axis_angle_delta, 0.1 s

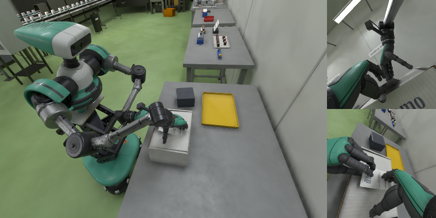R 638 -196 134, -4 -8 -100, 41 91 -9, 95, tips 15 -9 124, 21 102 125, 4 101 125, -13 103 122, -28 102 104. L 581 -151 143, 91 0 -42, -42 0 -91, 17, tips 15 -30 124, 24 -62 125, 6 -62 125, -10 -41 61, -22 -40 55. Base. Camera 737 -613 684, -21 70 -68, 97 22 -8

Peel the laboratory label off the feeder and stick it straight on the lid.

right position: 0.0 -0.1 -0.5; rotation: -0.68 0.73 0.06 1.0; gripper: 9.5; thumb: -0.1 0.1 0.0; index: 0.0 0.1 0.0; middle: 0.0 0.6 0.0; ring: 0.0 0.0 -0.1; little: 0.0 0.0 0.0
left position: -0.1 0.0 0.0; rotation: -0.17 0.96 -0.23 0.1; gripper: 1.9; thumb: 0.0 0.1 0.0; index: 0.0 0.0 0.0; middle: 0.0 0.0 0.0; ring: 0.0 0.0 0.2; little: 0.1 0.1 0.3
base: 0.0 0.0 0.0
